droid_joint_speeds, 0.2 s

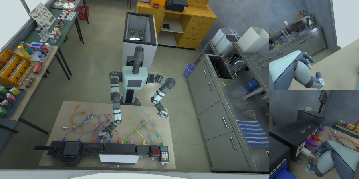R joints 109 -4 6 73 46 -8 90, 638 -311 37, 49 -3 -87, -7 -100 0, 13, tips 14 22 91, 14 57 91, 5 38 65, -8 34 56. L joints 140 15 25 129 66 6 98, 456 314 133, 42 0 -91, 0 -100 0, 22, tips 14 -16 90, 14 -63 91, 6 -36 62, -8 -34 56. Torso joints 689. Base. Camera 897 -157 1336, -55 12 -83, 4 99 12

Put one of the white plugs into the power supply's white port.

[0.00, 0.00, 0.00, 0.00, 0.00, 0.00, 0.00, 0.85, 0.000, 0.000, 0.000, 0.000, 0.000, 0.000, 0.000, 0.000, 0.000, 0.000, 0.000, 0.000, 0.00, 0.00, 0.00, 0.00, 0.00, 0.00, 0.00, 0.72, 0.000, 0.000, 0.000, 0.000, 0.000, 0.000, 0.000, 0.000, 0.000, 0.000, 0.000, 0.000, 0.000, 0.000, 0.000, 0.00]
